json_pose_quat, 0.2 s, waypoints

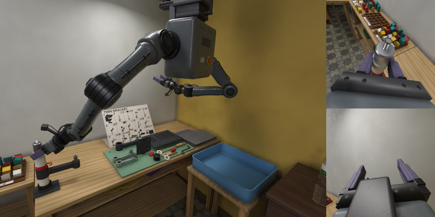R 376 -237 1286, 92 8 39, 6 -100 6, 94. L 473 614 964, 69 48 -54, 57 -82 1, 43. Base. Camera -407 881 1394, 53 -81 -26, -83 -55 2
{"right": {"position": [0.376, -0.237, 1.286], "rotation": [0.008, -0.551, -0.041, -0.833], "gripper": 0.094}, "left": {"position": [0.473, 0.614, 0.964], "rotation": [0.141, -0.837, -0.266, -0.457], "gripper": 0.043}, "base": [0.000, 0.000, 0.000]}

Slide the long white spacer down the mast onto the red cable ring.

{"left": {"rotation": [0.140, -0.838, -0.266, -0.456], "gripper": 0.060}}
